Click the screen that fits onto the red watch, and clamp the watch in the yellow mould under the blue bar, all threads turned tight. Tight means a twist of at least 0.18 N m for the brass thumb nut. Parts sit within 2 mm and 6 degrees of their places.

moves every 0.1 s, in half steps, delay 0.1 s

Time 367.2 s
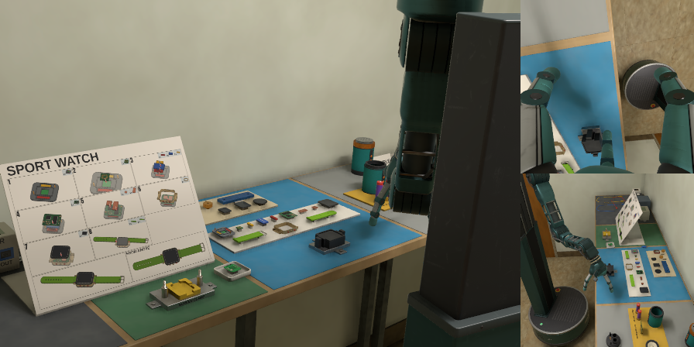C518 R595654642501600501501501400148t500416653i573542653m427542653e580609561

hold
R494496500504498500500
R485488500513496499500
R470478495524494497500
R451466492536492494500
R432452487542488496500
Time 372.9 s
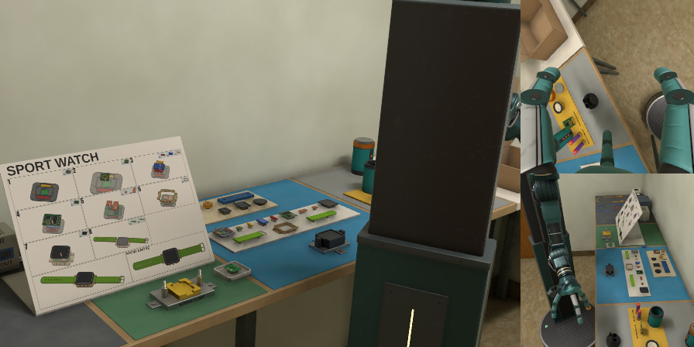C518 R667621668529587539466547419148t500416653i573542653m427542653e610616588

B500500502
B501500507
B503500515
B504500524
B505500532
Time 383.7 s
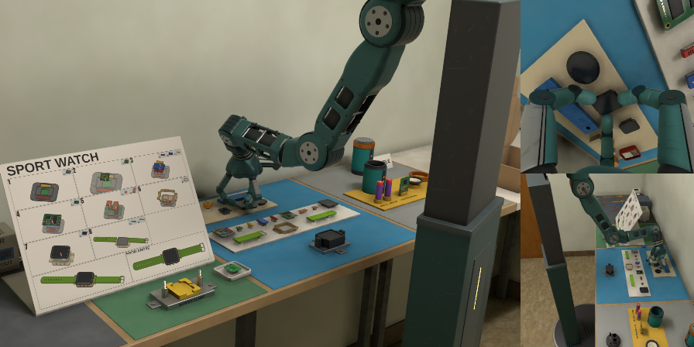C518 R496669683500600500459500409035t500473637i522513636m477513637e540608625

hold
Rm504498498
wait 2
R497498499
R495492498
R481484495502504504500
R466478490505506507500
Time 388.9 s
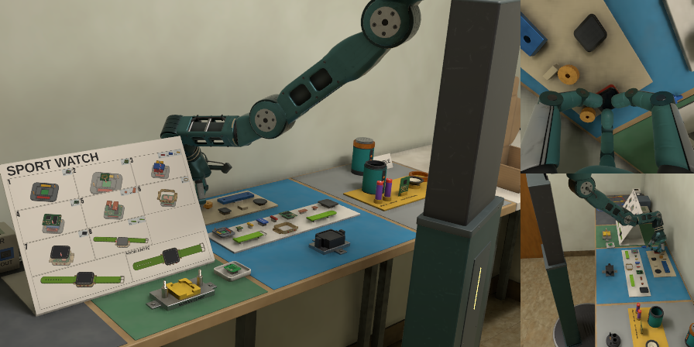C518 R462666667500600500451500413016t500483636i514508636m486508636e511590627

R500512500t500502500i498499499m502499499
R500516500t500503499i497498498m503498498
R500518500t500499501i501501501m499500501
R501522497t500500501i500500501m501500501
R501526497t500501501i499499501m502499501
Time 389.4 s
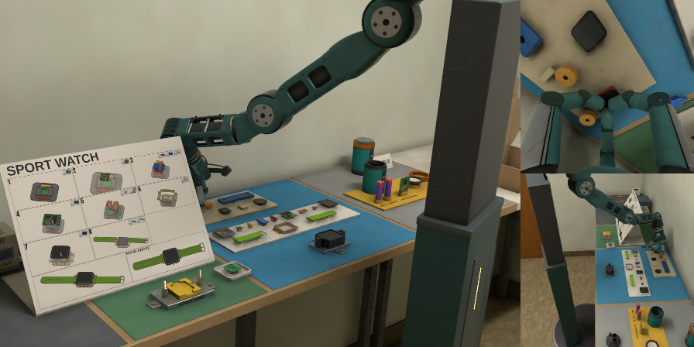C518 R462668668499600501450500413008t500486633i509505633m490506633e509587628

R501528497m502499500
hold
Rt500498503i502501503m498501503
R507512497t500497504i503502504
R507500497t500496504i504502504m497502504
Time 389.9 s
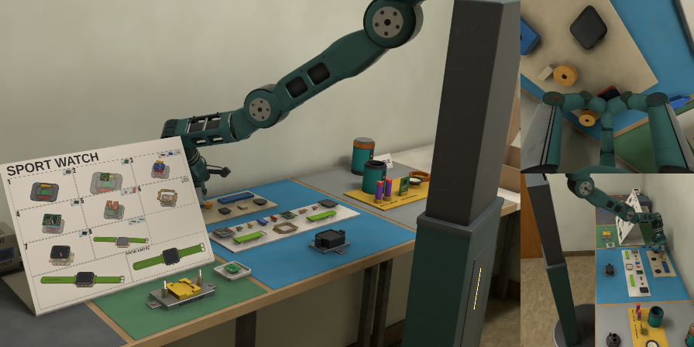C518 R461669668499600501450501413002t500489631i507504631m492504631e507585628

R506490498i504502504m496502504
R504482498t500497503i503502503
R504482498t500495502i506503502m494503502
R503490497t500488502i512507502m488507502
Rt500483502i516509502m484509502
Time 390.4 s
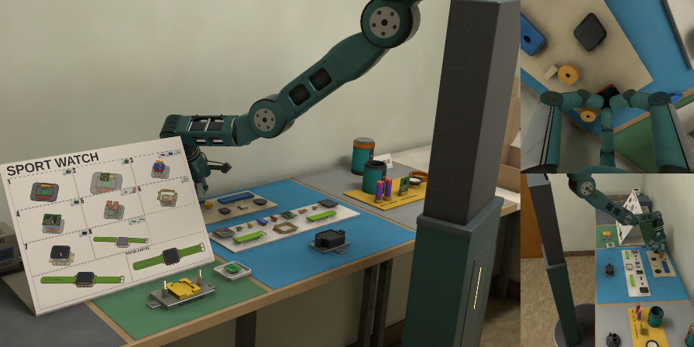C518 R462666667500600500450500413012t500484636i512507636m488507636e512590627

R498500501i513508501m487508501
hold
hold
R500498500
hold
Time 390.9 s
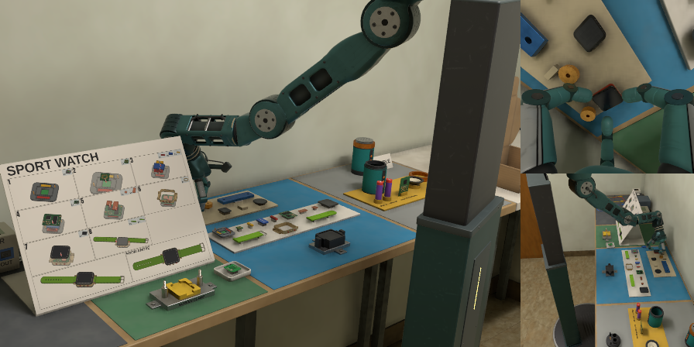C518 R462665667500600500450500413049t500467638i528516637m472516638e512590626

hold
hold
R500504500
R500508500500502500500
R500512500
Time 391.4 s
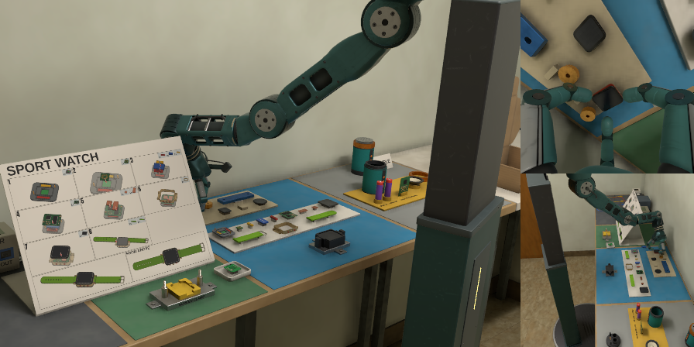C518 R462666667500600500450500413050t500467638i529517637m471517638e512590626

R499514498500502500500
R499514498500502500500
R500510500500502500500
hold
hold
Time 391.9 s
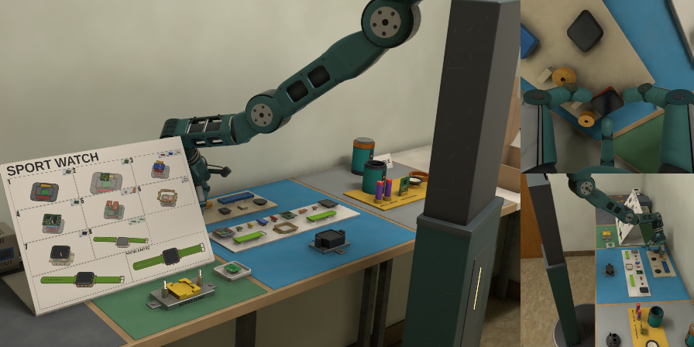C518 R461669667500600501449501414049t500468638i529517637m471517638e509588627

Rt500499500
Rt500505499i495497499m504497499
hold
R500502500t500503499
Rt500503500i495497500m505497500
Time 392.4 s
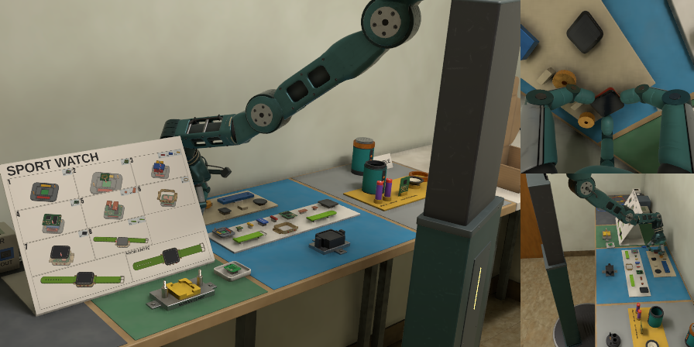C518 R462669667500600501449501414041t500472637i525514637m474515637e509588627

Rt500502500i499500500m501500500
Rt500504499i497498498m503498498
Rt500505498i496497497m505497497
Rt500506497i495497497m506497496
Ri495497497m507496496
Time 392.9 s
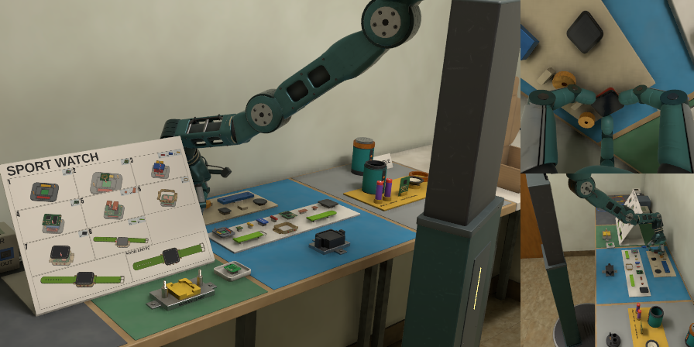C518 R462669667500600500449500414039t500473637i523514636m475514637e509588627

Rt500507497i494496497
Rt500507496m508495495
Rt500508496i493496496m509495495
hold
hold
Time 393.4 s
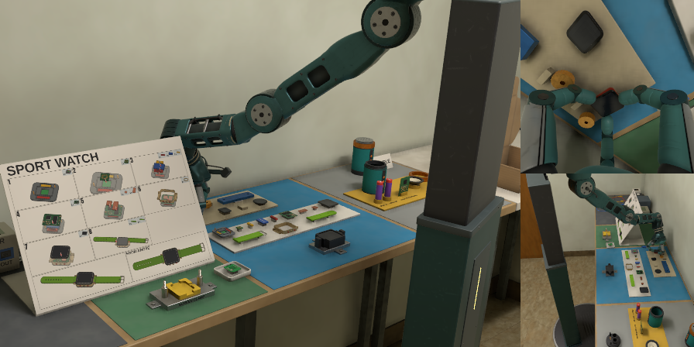C518 R462669667500600501449500414038t500473637i523513636m475514637e509587627

hold
hold
R500496500
R500490500
R500484500499504503500
R501480497498510505500
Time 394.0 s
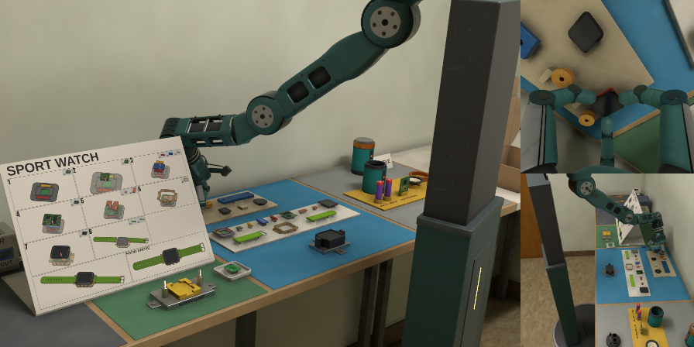C518 R462668667500600500448500414038t500473637i523513636m475514637e510588627

R505476496496522512500
R510476492495534519500
R514478486494548528500
R516480481493560535500
R520482475490564539500
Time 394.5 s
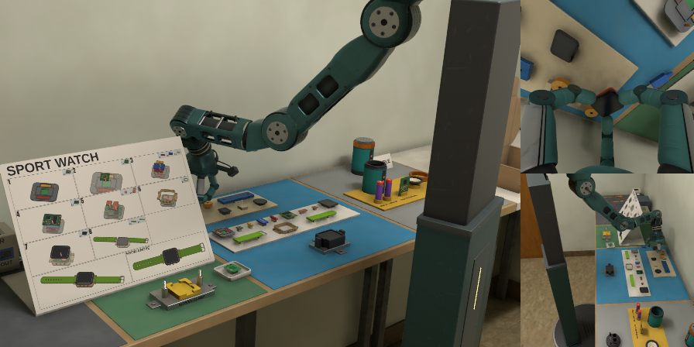C518 R463661664481598499425485435038t500473637i523513636m475514637e519597625

R523484467489566541500
R527484461489566541500
R530484456486566540500
R531484449483566537500
R535486443479566534500
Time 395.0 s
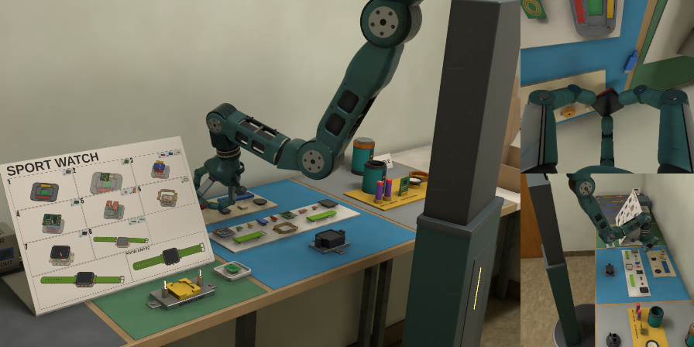C518 R470657654448585512414449493038t500473637i523513636m475514637e540610617

R537488437473566530500
R538490435467564526500
R539492430461562522500
R536492425457562515500
R532490418454560508500t500509495i492496497m509494495
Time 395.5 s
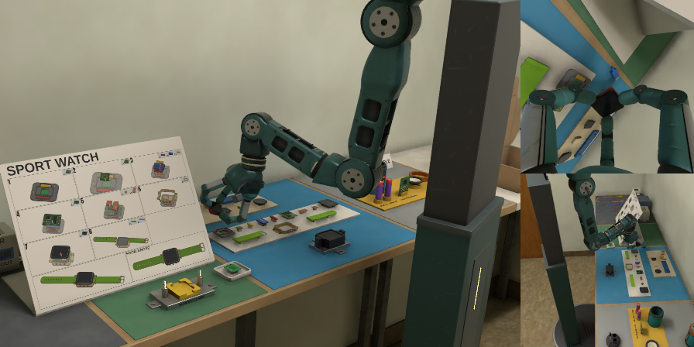C518 R480653636440576524444439556038t500473637i523513636m475514637e560617606

R526492414452556504500
R517494409452552500500
R508494402452550494500
R492498395456544488500
R479502390458542482500
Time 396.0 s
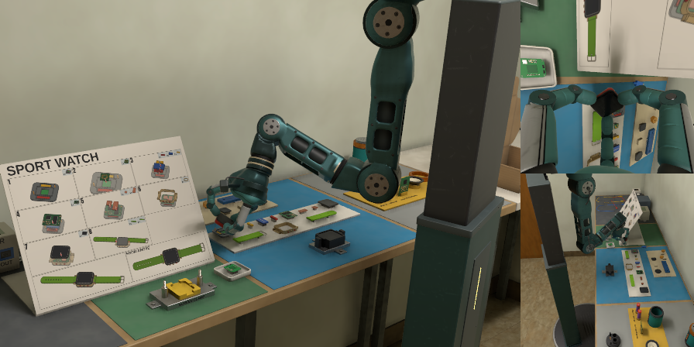C518 R486651610453586517485473595038t500474637i522513636m474515637e571617601

R464506385462540476500
R453510385469538472500
R445514384476540469500
R443516387480540467500i494497497m510493494
R448514398486538471500
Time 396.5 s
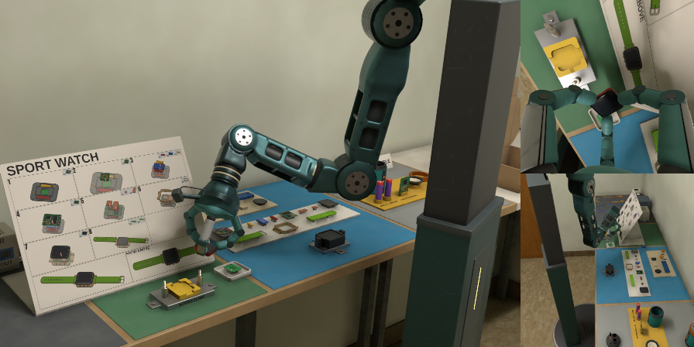C518 R476654578481598504520500598038t500474637i522513636m474515637e556616601

R454512413492534475500
R466510438495526483500
R478506461498516490500i494498497m511493494
R489502483498508496500i494498497m511493494
Rt500507496i493498497m511493494
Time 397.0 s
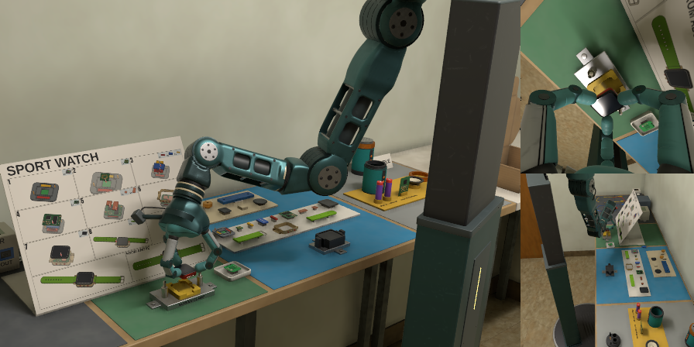C518 R468657560500600501543500590038t500474637i522513636m474515637e539611594

Ri493498497m511493494
Ri493498497m511493494
Ri493499497m511493493
Ri493499497m511493493
Ri494499497m511493493
Ri494499497m511493493
Ri494499497m511493493
Ri494499497m511493493
R500502500i494499497m511493493
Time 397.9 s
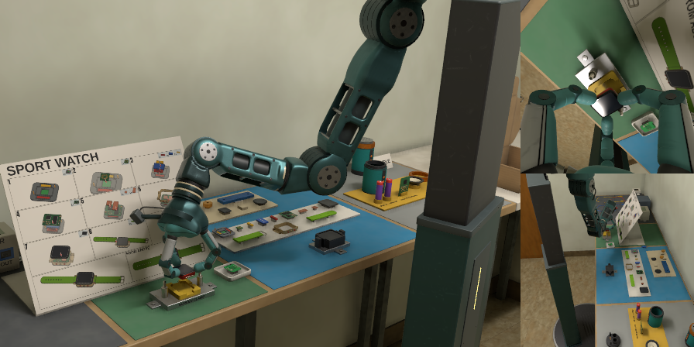C518 R467657560499600500544500590038t500474637i522513636m474515637e538611593

R500508500i494499498m511493494
R499518503500502500500i494499498m511493494
R500526504i494499498m511493494
R500530504500502500500i494500497m511493493
R499526503i494500497m511492493
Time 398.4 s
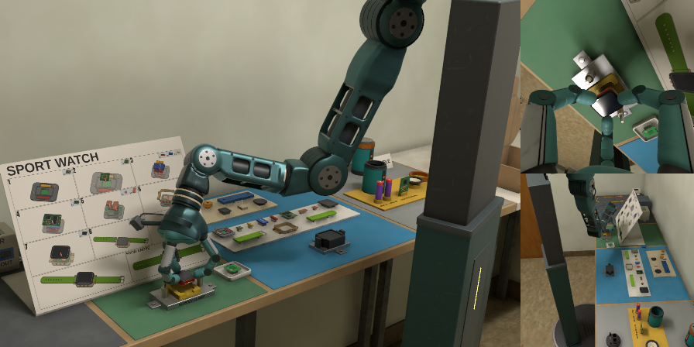C518 R467662560500600500545500589038t500474637i522513637m474515637e539611594

R498520501500502500500i494500497m511492493
R500512500i494500498m511492494
R500508500t500505497i495500498m508494495
Rt500502499i498500500m503498499
Rt500499500i501500500m499500500
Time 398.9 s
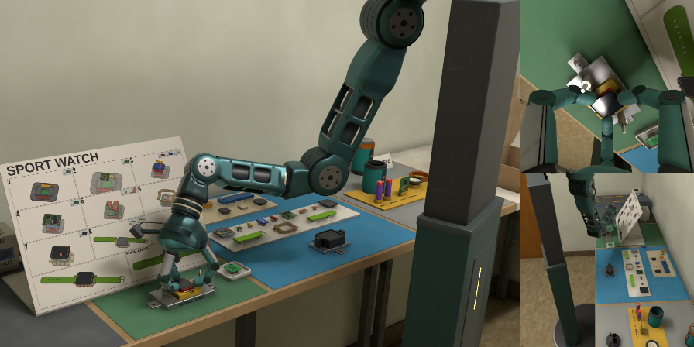C518 R467666560499600500546500589038t500474636i522513636m474515637e539611594

Rt500498500i501501500m499501500
Rt500497500i502501500m498501500
Rt500497500i503502500m498501500
Rt500497500i504502500m497502502
Rt500497500i504502500
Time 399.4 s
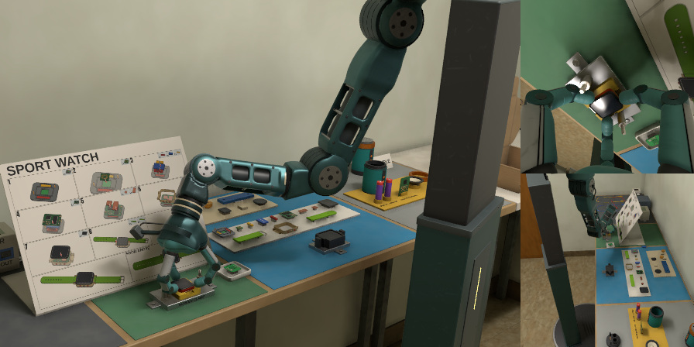C518 R467666561500600500546500589044t500471636i525514636m472516637e539611594

hold
Rm498501502
Rm498501502
Rm497501502
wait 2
R500494500m497502502
R500482500
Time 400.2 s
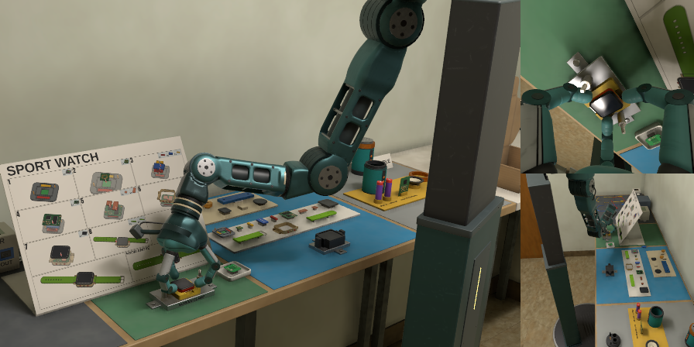C518 R467666561500600500546500589049t500468636i528516636m470517639e539611594

R500468500m500500499
R500458500m503498496
R500464500
R500476500m502499498
R500488500
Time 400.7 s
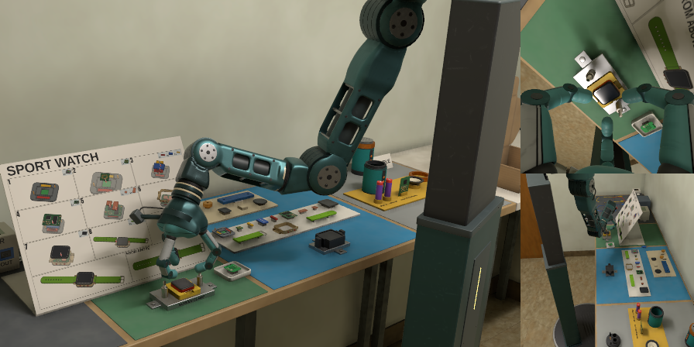C518 R467657561500600500546500589048t500468636i528516636m471517637e538611594

hold
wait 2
Rt500498502i502501502m499501502
Rt500488510i511507511m489506510
Rt500469516i528516516m473516516
Rt500459513i536521513m464521513
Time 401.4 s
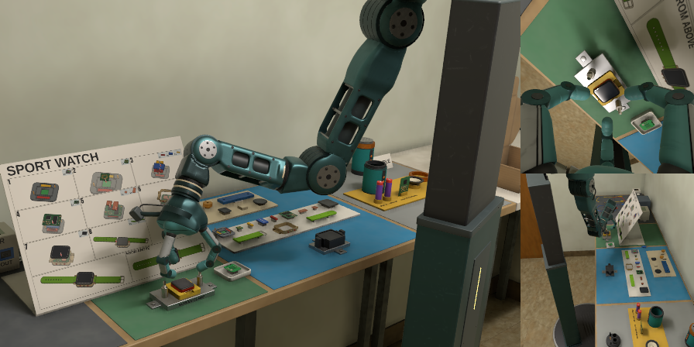C518 R467656561500600500546500589065t500459644i535520644m465520644e538611593

Rt500463505i531518505m469518505
Ri519511499m481511499
Ri508505499
hold
hold
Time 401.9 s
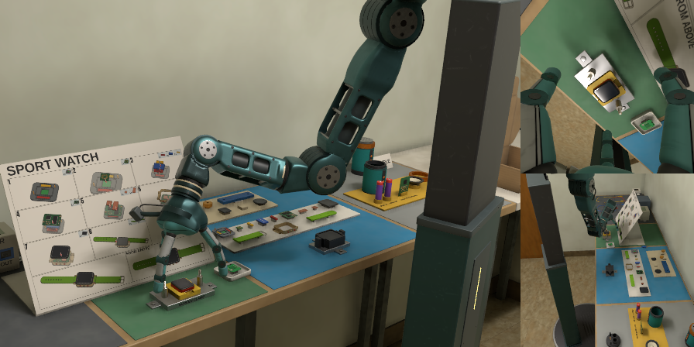C518 R467656561500600500546500589148t500416653i573542652m427542652e538611593

hold
R503498507503492503500t500510500i495497500m505497500
R507494517508482510500t500512500i490494500m510494500
R511490528515470516500t500511500i490495500m510494500
R517488536520460522500t500507500i491495500m510494500
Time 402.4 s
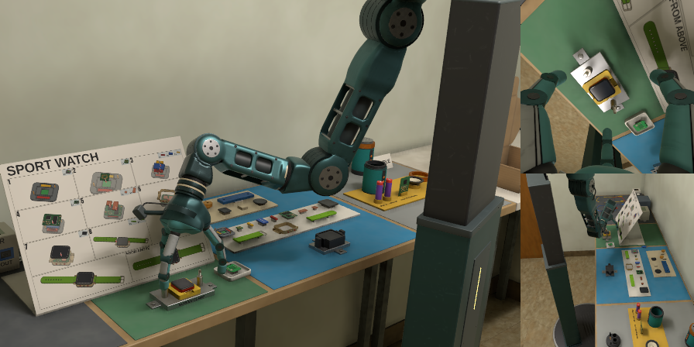C518 R468656563495600504537498593133t500427653i565538653m435538653e539611594

R521486547526448526500t500505500i491495500m510494500
R523482557531440528500t500504500i491495500m510494500
R525482561533436528500t500505500i491495500m510494500
R525484561535436527500t500506500i491495500m510494500
R525486561538438524500t500508500i491495500m510494500
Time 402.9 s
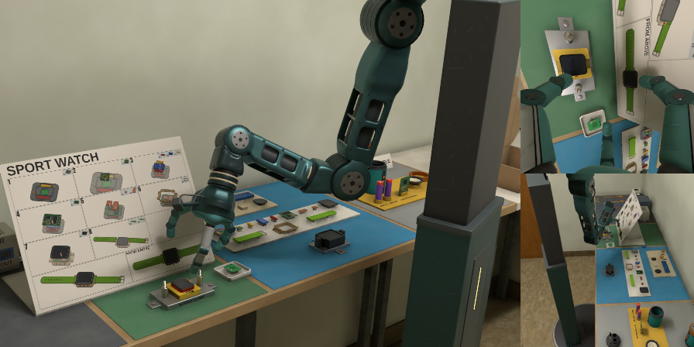C518 R473651578463591518488476596105t500435653i552530653m450529653e552615598

R527488562541438520500t500508500i491495500m510494500
R526490565543440515500t500508500i490494500m510494500
R525494567545442510500t500508500i490494500m510494500
R525498567545442505500t500508500i490494500m505497500
R526500569546444501500t500510500i495497500m505497500
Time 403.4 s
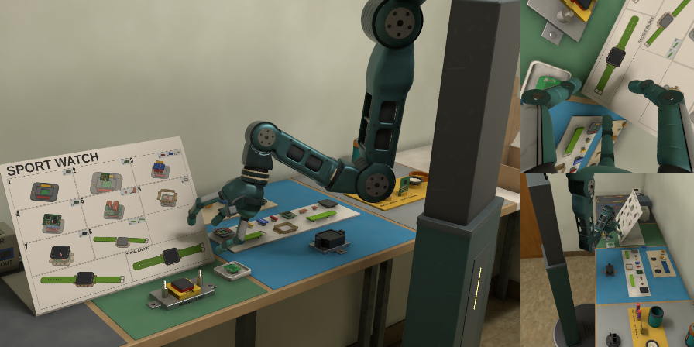C518 R480648596437575521447439559074t500448653i538522653m465520653e567617602

R527502571548448496500t500512500i495497500
R524502575548450491500t500505499i498499499m502499499
R519504579548452485500t500504498i492496498m506496498
R516506582546456479500t500503500i499499500m501500500
R512508588545458473500t500503500i497498500m502499500
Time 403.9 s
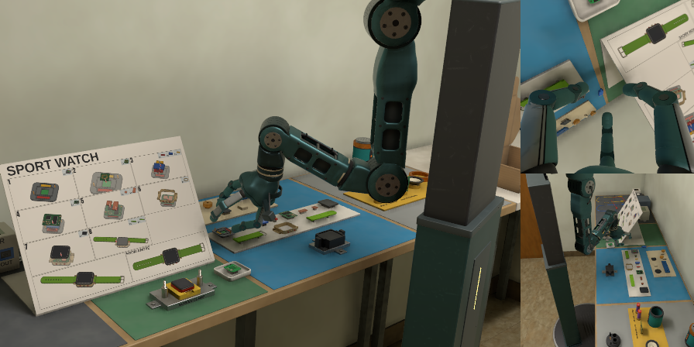C518 R486648617433572520427432497055t500460652i529517652m471517652e574617602

R508508594543458468500t500507499i493496498m507496498
R502510601538460461500t500501500i501501500m499501500
R497508609536462455500t500500501i504502501
R493508615529462454500t500499501
R490508620522462452500
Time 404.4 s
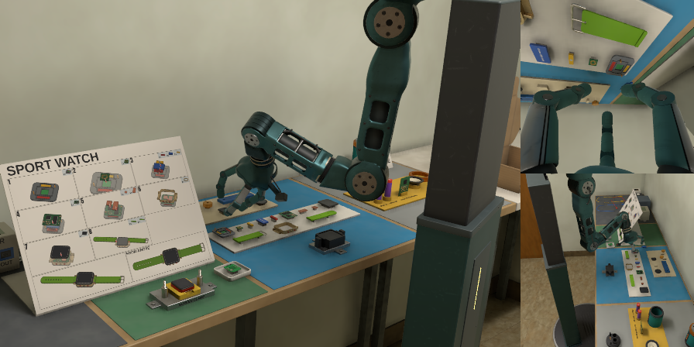C518 R489651645452584524420469448053t500463653i530517652m470517652e564617603

R490508625515460451500
R490510629506460452500
R492512630495458457500
R496512629488456460500
R500510617485458467500
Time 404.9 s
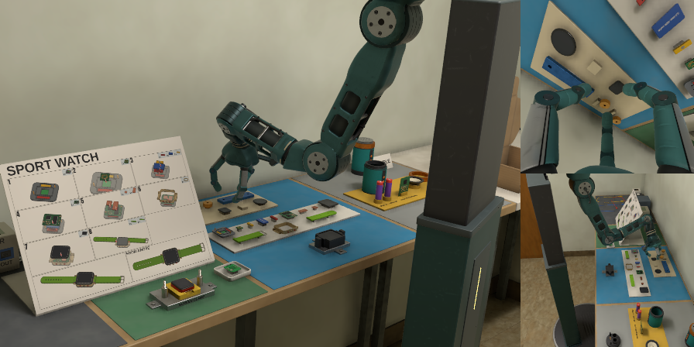C518 R488655679484598515442503419055t500464653i531518653m469518652e543612618

R501508599484462476500
R501506573488472486500
R499504546493482492500
R497500520497492497500
R498498505500498500500
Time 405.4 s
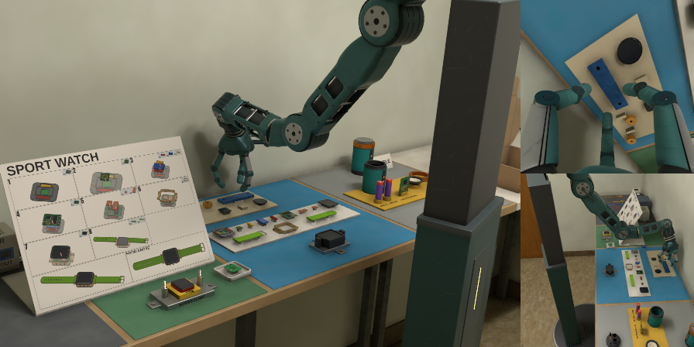C518 R490657699500600500466500406055t500464653i531518653m469518652e532601636

hold
hold
hold
hold
R498510501
R498520501500502500500
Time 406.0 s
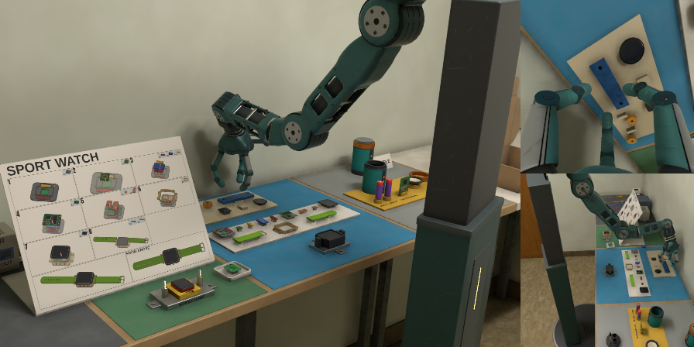C518 R489657699500600500466500406055t500464653i531518653m469518652e531600637

R496524502
R496528502500502500500
R498528501
R500522500
R500516500
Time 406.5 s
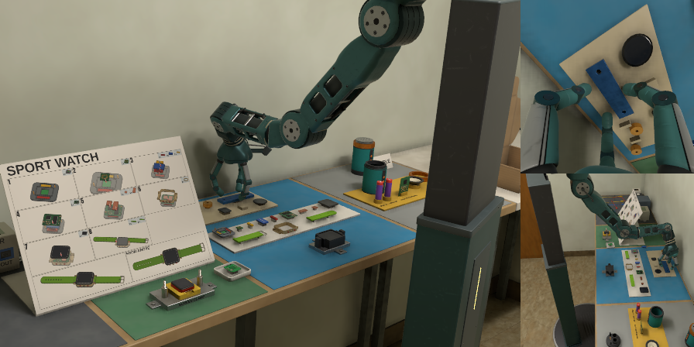C518 R489664699500600500464500407055t500464653i531518653m469518652e530599638

R500512500
hold
hold
Rt500503500i497498500m501499501
Rt500505500i495497500m503498501
Rt500505500m504498500
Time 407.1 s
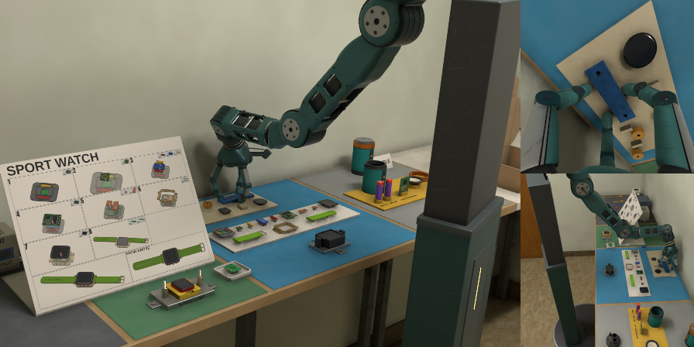C518 R489666699500600500464500407053t500465653i531518653m470518652e530599638

Rt500505500i495497500m505497500
R502502499t500505500i500500499m505497500
Rt500505500m505497500
Rt500505500m505497500
Rt500505500m505497500
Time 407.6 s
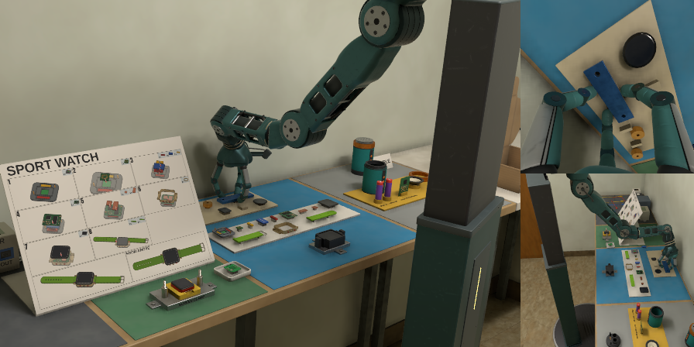C518 R489666699500600500464500407042t500474653i528516652m475515653e530599638

R502502499500500500500t500505500m505497500
Rt500506500i501500501m506497500
Rt500501499m506496499
Rt500499500m507496499
Rm507496499
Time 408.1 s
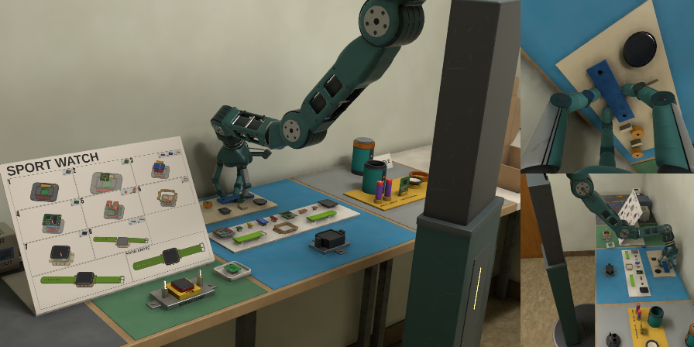C518 R489666699499600500465500406036t500479652i530517653m479512653e530599638

Rt500499500
Rm506496499
Rm506496499
Rm507496499
R503504501m504497499
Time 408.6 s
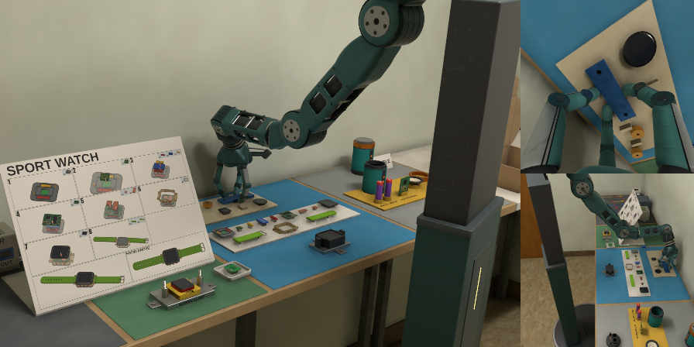C518 R489666699499600500465500407034t500478652i530518653m484509654e530599638

Rt500503499i494496498m506496497
Rt500507497i489494496m510494494
hold
hold
hold
